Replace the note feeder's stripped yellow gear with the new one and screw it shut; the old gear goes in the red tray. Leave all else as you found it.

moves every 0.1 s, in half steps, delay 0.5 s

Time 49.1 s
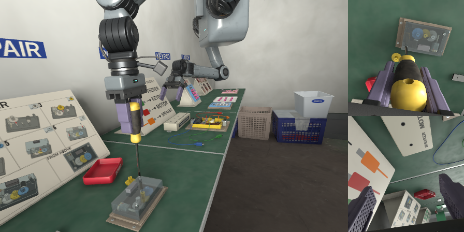C515 R489545495467579448584500446094e578518576 L469538359501600500471500404035e529427370

L502508500498392502500
L502498498498432500500
L502490498500484500500
L500488498500544500500
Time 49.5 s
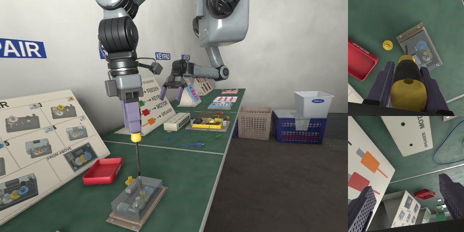C515 R489545495467579448584500446094e578519576 L468538359501600500554500416035e529427370

L500494500500590500500
L498498502500608500500
L500500500500610500500
L500498500500612500500
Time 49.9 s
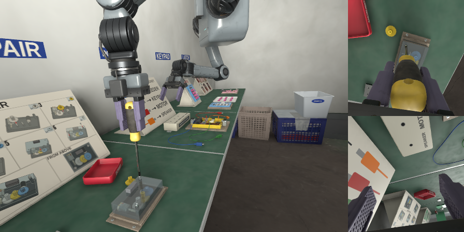C515 R489545495467579448584500446094e578518576 L469538359500600500596500471035e531430369

L500498500500612500500
L500500500500612500500
L500500500500612500500
L500500500500612500500
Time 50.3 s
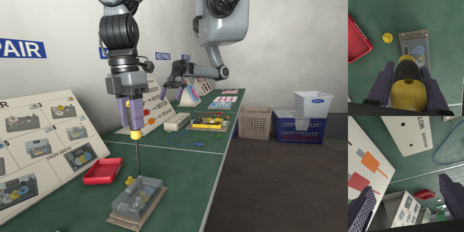C515 R489545495467579448584500446094e578518576 L469537359500600500566500425035e531427370

L500500500500612500500
L500500500500612500500
L500498500500612500500
L500498500500612500500e486484511
